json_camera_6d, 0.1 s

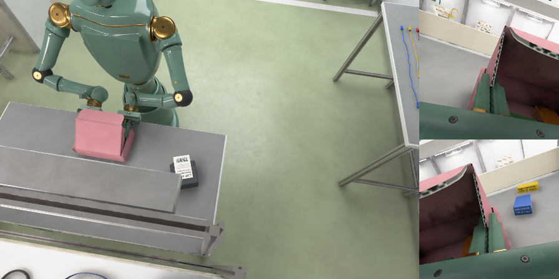R -617 -53 1303, -23 88 -42, -97 -18 14, 2. L -411 -24 1296, -9 90 -44, -99 -14 -7, 2. Base. Camera 1272, 4 -42 -91
{"right": {"position": [-0.617, -0.053, 1.303], "rotation": [-0.049, -0.439, -0.897, -0.973, -0.183, 0.142], "gripper": 0.002}, "left": {"position": [-0.411, -0.024, 1.296], "rotation": [0.118, -0.424, -0.898, -0.989, -0.135, -0.066], "gripper": 0.002}, "base": [0.000, 0.000, 0.000]}

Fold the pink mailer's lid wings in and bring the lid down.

{"right": {"position": [-0.616, -0.053, 1.307], "rotation": [-0.049, -0.431, -0.901, -0.973, -0.185, 0.141], "gripper": 0.034}, "left": {"position": [-0.412, -0.024, 1.296], "rotation": [0.120, -0.416, -0.902, -0.988, -0.143, -0.065], "gripper": 0.000}, "base": [0.000, 0.000, 0.000]}
